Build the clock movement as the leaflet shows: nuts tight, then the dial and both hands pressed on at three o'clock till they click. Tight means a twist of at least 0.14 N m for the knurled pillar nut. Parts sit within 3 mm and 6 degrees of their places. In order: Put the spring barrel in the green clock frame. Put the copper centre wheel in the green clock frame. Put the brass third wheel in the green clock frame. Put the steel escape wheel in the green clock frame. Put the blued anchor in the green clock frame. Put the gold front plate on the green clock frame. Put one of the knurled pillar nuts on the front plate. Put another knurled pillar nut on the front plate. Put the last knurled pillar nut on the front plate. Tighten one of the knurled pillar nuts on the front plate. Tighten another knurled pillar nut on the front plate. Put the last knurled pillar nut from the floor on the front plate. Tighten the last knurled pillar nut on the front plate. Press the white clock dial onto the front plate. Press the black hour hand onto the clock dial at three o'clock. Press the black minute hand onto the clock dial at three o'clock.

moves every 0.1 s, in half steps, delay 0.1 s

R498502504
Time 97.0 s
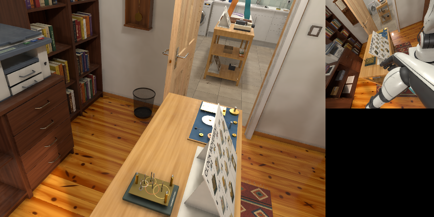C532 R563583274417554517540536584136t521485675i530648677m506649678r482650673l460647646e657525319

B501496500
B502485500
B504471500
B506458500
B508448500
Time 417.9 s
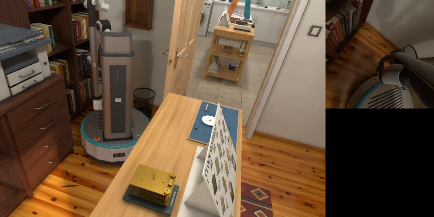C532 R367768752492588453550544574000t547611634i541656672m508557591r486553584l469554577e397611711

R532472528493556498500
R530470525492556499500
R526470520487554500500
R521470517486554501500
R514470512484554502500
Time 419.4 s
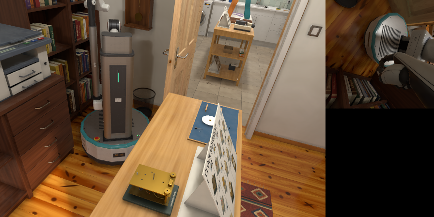C532 R368742765420559488551556434000t547611634i541656672m508557591r486553584l469554577e415610718

R479482522479550519500
R481488531482552519500
R483494537482552517500
R487498544483552514500
R492500550483554514500
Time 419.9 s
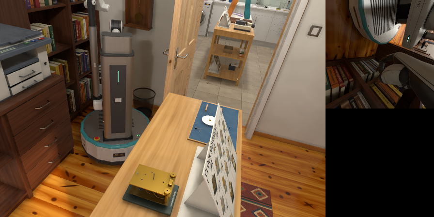C532 R362738775414547521503545411000t547611634i541656672m508557591r486553584l469554577e420612721

R497502557482554512500
R500504561482554509500
R504504566482554509500
R508504571480554511500
R512504572479552512500
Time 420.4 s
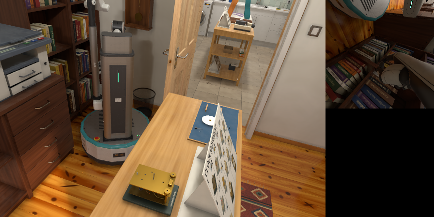C532 R362739794429546554453527416000t547611634i541656672m508557591r486553584l469554577e422614726

R515502573479552512500
R517500576477552513500
R520500576478550515500
R521496578478550517500
R523496577477550519500
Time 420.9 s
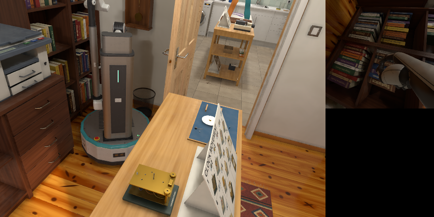C532 R368739817454553571416501445000t547611634i541656672m508557591r486553584l469554577e424617731

R524494575478548520500
R527494576479548525500
R529494574480548526500
R530494573478546527500
R531496570480544529500
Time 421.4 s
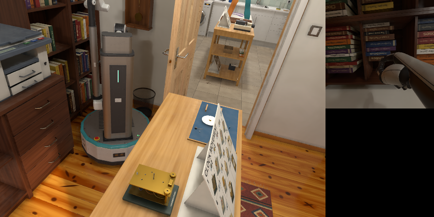C532 R377739839475563574404472490000t547611634i541656672m508557591r486553584l469554577e425621737

R532500566482542529500
R527506550487534523500
R519512533491524517500
R509510518497514510500
hold
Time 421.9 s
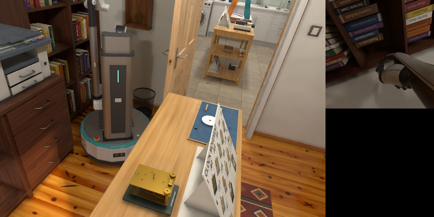C532 R385741853482569570416453525000t547611634i541656672m508557591r486553584l469554577e426626742

hold
R498498497500500500500
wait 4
R499498498
hold
hold
hold
B493497500
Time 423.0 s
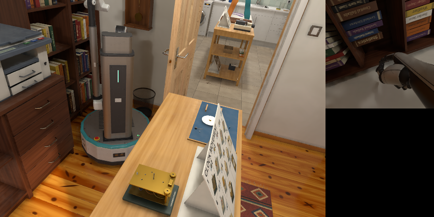C532 R385741854483568571416452525000t547611634i541656672m508557591r486553584l469554577e426627743

B480492500
B467486501
R502496496 B459482501
B459482500
B467485500
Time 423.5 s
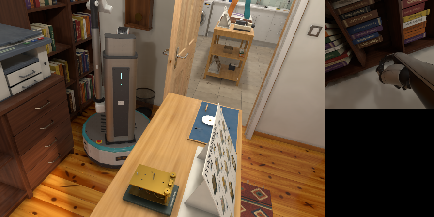C532 R393741842483568571416452525000t547611634i541656672m508557591r486553584l469554577e434627732

B480491501
B492499500
B492505500
B483509500
B472513500
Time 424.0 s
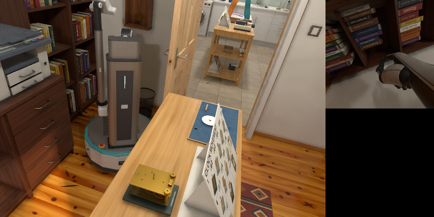C532 R399741833482568571416452525000t547611634i541656672m508557591r486553584l469554577e440627722

B463517499
B455521499
B449525500
B446527500
B443527499
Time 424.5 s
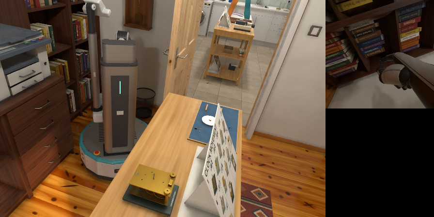C532 R394741809482568571416452525000t547611634i541656672m508557591r486553584l469554577e435627699

B441527499
B441527500
B444526500
B448524500
B454521500
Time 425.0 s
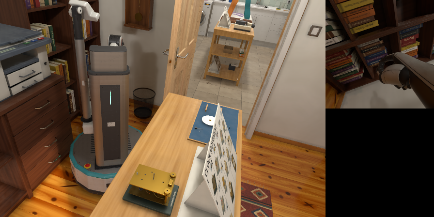C532 R387741775483568571416452526000t547611634i541656672m508557591r486553584l469554577e427627664

B461518500
B470514499
B479511499
B489506500
hold
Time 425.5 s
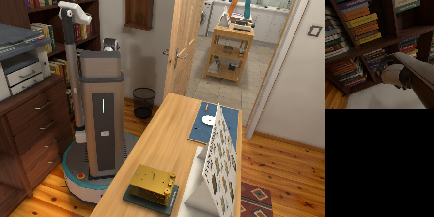C532 R383741754483568571416452526000t547611634i541656672m508557591r486553584l469554577e423627643

hold
hold
hold
R502500499
R502506499e497512505
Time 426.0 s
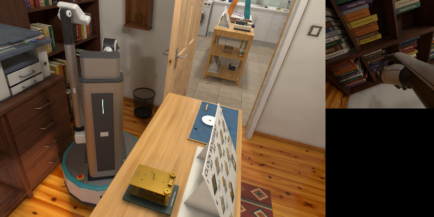C532 R382741753483568571416452526000t547611634i541656672m508557591r486553584l469554577e423626642

R502518499e497522505
R502530499e498534504
R502540499e497544505
R502550499e497552510
R502548499e497550510
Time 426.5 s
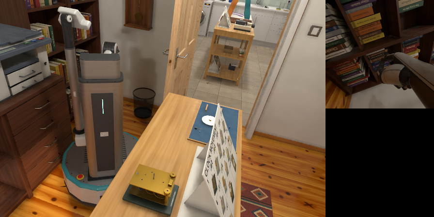C532 R382749753483568571416452526000t547611634i541656672m508557591r486553584l469554577e423633642

R502542499e497546505
R502538499e497544502
R502544499e497548505
R502544499e497548505
R500540500e498546504
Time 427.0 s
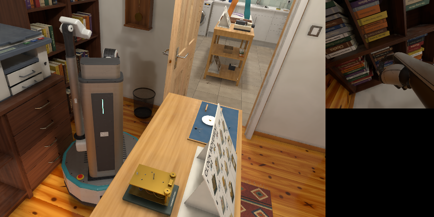C532 R383761753483568571416452526000t547611634i541656672m508557591r486553584l469554577e423645643

R500538500e497544502
R502540499e498544504
R502538499e498544504
R502540499e498544504
R502538499e497544502
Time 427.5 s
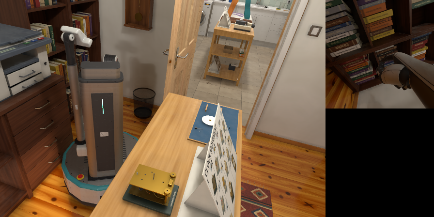C532 R382772753483568571416452526000t547611634i541656672m508557591r486553584l469554577e423656643

R502536499e498544501
R502528499e498538497
R502518499e497526500
hold
hold
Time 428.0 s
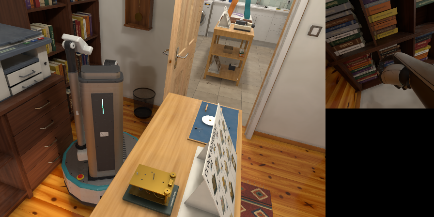C532 R383780753483568571416452526000t547611634i541656672m508557591r486553584l469554577e423666642

hold
hold
hold
R489508486498498501500
R473516470496494501500
R459526451493490501500
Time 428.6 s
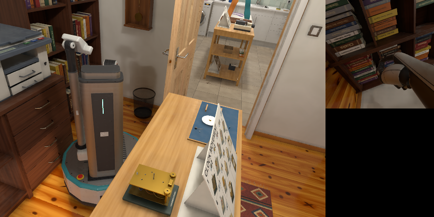C532 R381781750482569570416452525000t547611634i541656672m508557591r486553584l469554577e423666642

R447534440490486500500
R439542431490486500500
R438542429490486500500
R437542427490484500500
R438544429487482500500
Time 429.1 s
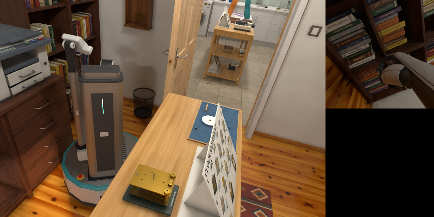C532 R364792733474575561413454519000t547611634i541656672m508557591r486553584l469554577e417666642

R438546429487484500500
R438546429489484499500
R438548429489484499500
R439548431489484499500
R441550432489484499500
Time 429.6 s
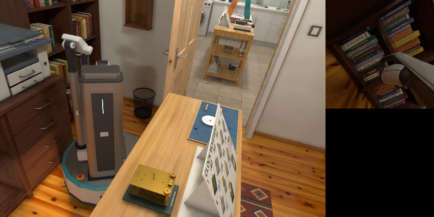C532 R346805713467581548410458511000t547611634i541656672m508557591r486553584l469554577e408669644

R439552433490484497500
R440554435490484497500
R442554437490484497500
R444558437490484497500
R446564438490486497500
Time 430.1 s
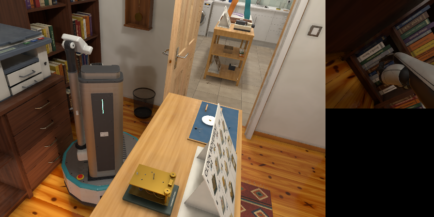C532 R329820694464586535408461501000t547611634i541656672m508557591r486553584l469554577e396677647

R451570445492488499500
R460572453493488498500
R474562467496492498500
R488546484498496501500
R496524495
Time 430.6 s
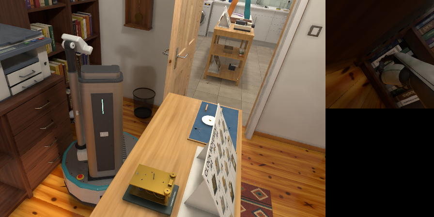C532 R318838681464590526407464494000t547611634i541656672m508557591r486553584l469554577e384690651

R499508498
R500500500500500500500
hold
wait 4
R503498500
hold
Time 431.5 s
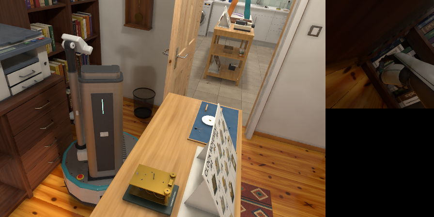C532 R318841681463589526407464494000t547611634i541656672m508557591r486553584l469554577e383693652

hold
R500500500
hold
R499502498
R493512491500498500500
R485526481499496498500
R475546472496494498500
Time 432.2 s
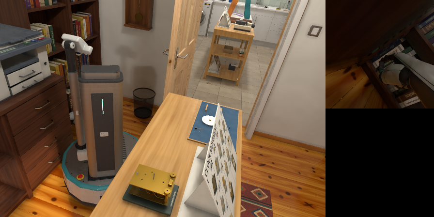C532 R317842680463589525407464493000t547611634i541656672m508557591r486553584l469554577e382694652

R467560462495492497500
R465568459495490497500
R467568462496490498500
R478556472497494500500
R488538484500498500500
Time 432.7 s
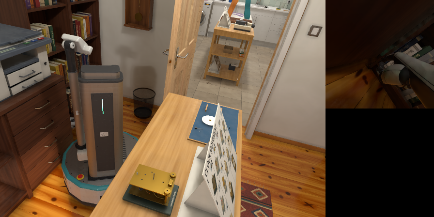C532 R309858671464592518407466487000t547611634i541656672m508557591r486553584l469554577e373708652

R495518494500498500500
hold
R500500500
hold
hold
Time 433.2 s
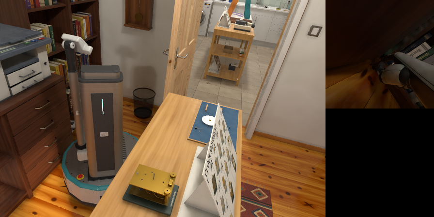C532 R307864669465592517407467486000t547611634i541656672m508557591r486553584l469554577e371713652

hold
R485506494501500502500
R467516491502500503500
R453528489504500505500
R443534489503500507500
R447534488503500507500
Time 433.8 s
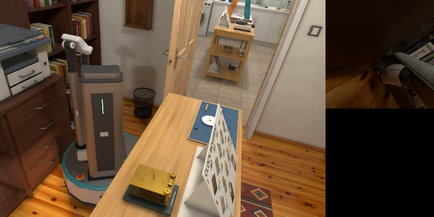C532 R300867667463591518407465486000t547611634i541656672m508557591r486553584l469554577e367718650

R457532491504500505500
R467528493
R475524494502500503500
R483518495
R493512498
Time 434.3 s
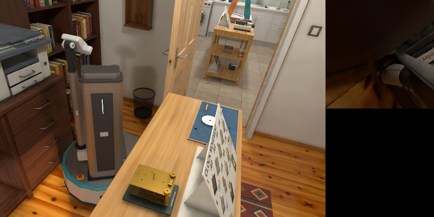C532 R288876666460589520409462485000t547611634i541656672m508557591r486553584l469554577e361730645

hold
hold
R500500500
hold
hold
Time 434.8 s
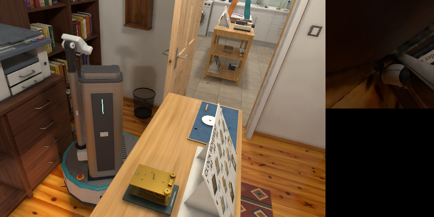C532 R287878665459589520409462485000t547611634i541656672m508557591r486553584l469554577e360732645

hold
R503510500500498500500
R503520500
R503520500
R500514500500500500500
R500512500
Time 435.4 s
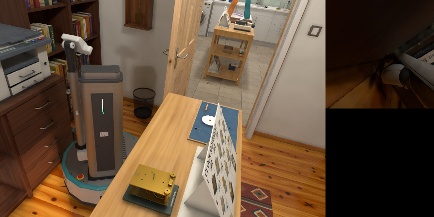C532 R288881665459589520409462484000t547611634i541656672m508557591r486553584l469554577e361735645

R500508500
hold
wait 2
R500500500
hold
hold
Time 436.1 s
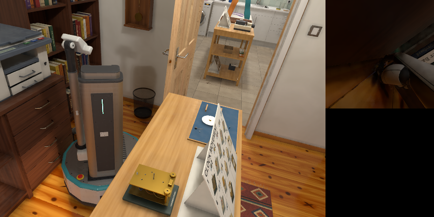C532 R288883665460589519409462484000t547611634i541656672m508557591r486553584l469554577e361737645

hold
R506498501
R511498501
R514500502
R515500503
R517500502
